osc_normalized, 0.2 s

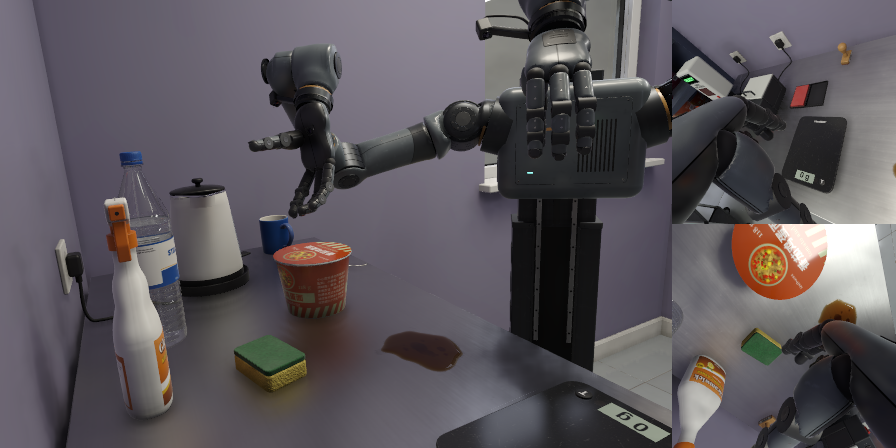R 575 -460 263, 88 -28 -39, -26 40 -88, 96, tips 17 -13 122, 29 106 123, 6 107 125, -18 107 121. L 600 -93 300, 0 0 -100, -100 0 0, 96, tips 17 13 122, 29 -106 123, 6 -107 125, -18 -107 121. Camera 1204 -144 339, -92 -33 -22, -33 94 -7

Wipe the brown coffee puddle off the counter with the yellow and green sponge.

[0.140, 0.092, -0.040, -0.314, 0.005, 0.414, -1.00, 0.000, 0.000, 0.000, 0.000, 0.000, 0.000, 0.000, 0.000, 0.000, 0.000, 0.000, 0.000, 0.000, 0.000, 0.000, 0.000, 0.000, 0.000, -1.00, 0.000, 0.000, 0.000, 0.000, 0.000, 0.000, 0.000, 0.000, 0.000, 0.000, 0.000, 0.000]
